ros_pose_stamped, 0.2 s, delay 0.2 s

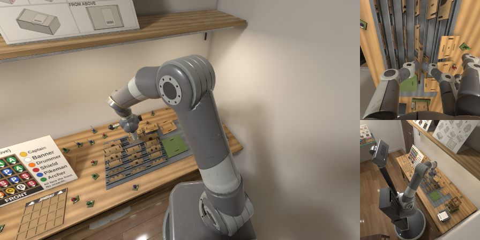R 466 379 987, 2 1 -100, 95 32 3, 0, tips 0 -12 176, 30 107 170, 0 10 178, -30 107 170. Base. Camera 16 150 1644, 64 -5 -77, -8 -100 0
pose: {position: {x: 0.4662, y: 0.3794, z: 0.9873}, orientation: {x: 0.585, y: 0.811, z: 0.012, w: 0.007}}
gripper: {position: 0.0000}
thumb: {thumb_x: 0.0000, thumb_y: -0.0122, thumb_z: 0.1756}
index: {index_x: 0.0303, index_y: 0.1068, index_z: 0.1704}
middle: {middle_x: 0.0000, middle_y: 0.0102, middle_z: 0.1776}
ring: {ring_x: -0.0303, ring_y: 0.1068, ring_z: 0.1704}
base: {forward: 0.0000, left: 0.0000, turn_left: 0.000}

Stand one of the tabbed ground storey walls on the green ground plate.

pose: {position: {x: 0.4453, y: 0.2753, z: 0.9734}, orientation: {x: 0.583, y: 0.812, z: 0.021, w: 0.018}}
thumb: {thumb_x: 0.0000, thumb_y: 0.0001, thumb_z: 0.1702}
index: {index_x: 0.0303, index_y: 0.0981, index_z: 0.1746}
middle: {middle_x: 0.0000, middle_y: -0.0089, middle_z: 0.1681}
ring: {ring_x: -0.0303, ring_y: 0.0981, ring_z: 0.1746}
base: {forward: 0.0001, left: 0.0000, turn_left: 0.000}
